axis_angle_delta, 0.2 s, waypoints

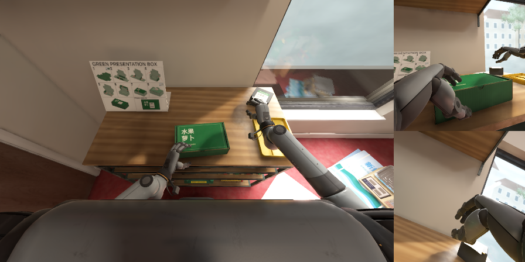R 597 -280 957, 77 25 -58, 62 -9 78, 24, tips 17 27 123, 25 67 124, 6 67 125, -14 67 121. L 360 42 879, 44 -63 -63, -85 -8 -52, 68, tips 17 -4 124, 27 -89 125, 6 -89 125, -17 -98 120. Base. Head 0 58. Camera 119 -1 1489, 53 0 -85, 0 -100 0

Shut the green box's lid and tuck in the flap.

right position: 2.2 -1.1 -0.3; rotation: -0.32 -0.05 -0.95 9.5; gripper: 2.3; thumb: 0.0 0.1 0.0; index: 0.0 0.0 0.0; middle: 0.0 0.0 0.0; ring: 0.0 0.0 0.0
left position: -0.1 0.0 0.5; rotation: -0.47 0.87 0.13 0.5; gripper: 6.8; thumb: 0.1 0.0 0.0; index: 0.0 0.0 0.0; middle: 0.0 -0.1 0.0; ring: 0.1 0.5 0.1
base: 0.0 0.0 0.0
head: 0.1 0.0
